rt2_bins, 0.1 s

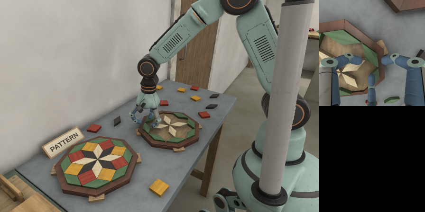R 374 233 41, 2 2 -100, 100 -1 2, 48, tips 0 -32 133, 28 16 133, -28 16 132. Base. Camera -164 699 525, 62 -61 -49, -69 -72 3

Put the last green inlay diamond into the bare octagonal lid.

0 143 116 130 127 128 137 168 128 128 128 128 128 128 128 128 128 128 128 128
